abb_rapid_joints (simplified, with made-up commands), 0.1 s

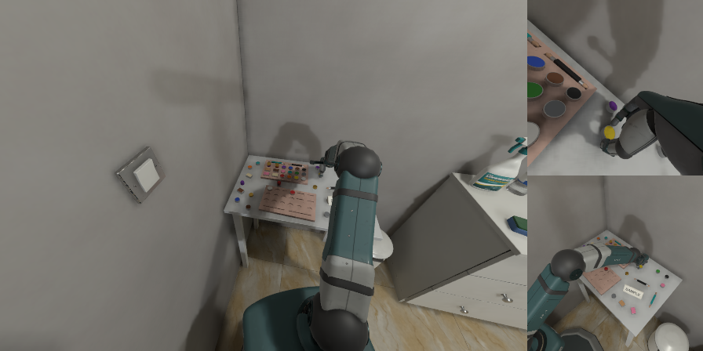R joints 24 48 79 16 0, 699 -274 20, 0 0 -100, 91 -41 0, 16, tips 16 25 124, 16 70 125, 6 44 74. Torso joints 530. Base. Camera 22 160 687, 72 -11 -68, -15 -99 0
MoveAbsJ [24.4,47.8,79.4,15.8,0.0], v10, fine, tool0;
g_MoveTo 16.2;
Set_thumb [15.6,25.4,124.3];
Set_index [15.6,69.7,125.2];
Set_middle [5.8,43.5,73.9];
Set_torso [529.5];
Set_base [0.0,0.0,0.0];

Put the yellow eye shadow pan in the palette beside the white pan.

MoveAbsJ [24.5,48.1,79.3,15.6,0.0], v30, fine, tool0;
g_MoveTo 11.3;
Set_thumb [15.5,29.3,124.3];
Set_index [15.5,65.8,125.2];
Set_middle [5.7,43.6,73.5];
Set_base [0.1,0.0,0.0];
